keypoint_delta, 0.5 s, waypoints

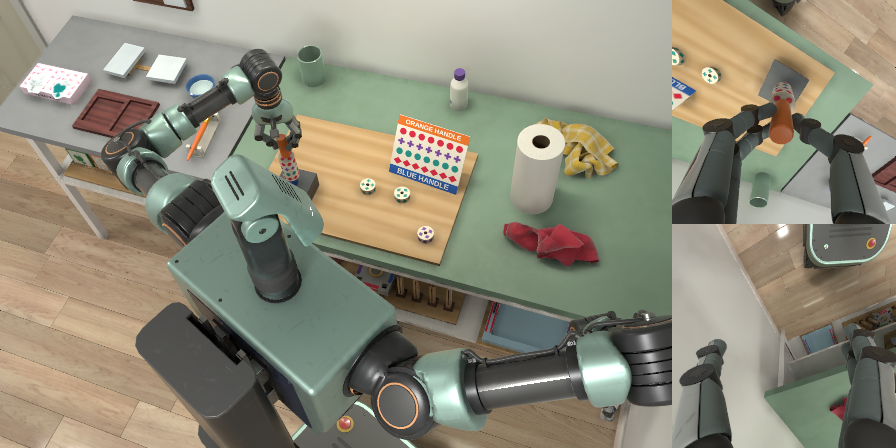R 288 1362 498, 0 100 0, -73 0 69, 126, tips 0 -75 146, 12 74 147, -12 74 147. L -283 1298 1097, 0 100 0, -100 0 -8, 12, tips 0 15 145, 12 -16 146, -12 -12 146. Base. Camera 1516, -10 83 55, 99 12 0

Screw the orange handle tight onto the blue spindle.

R500500500 L501504502522500520479500480t500485493i500516493m500509497 B500500500
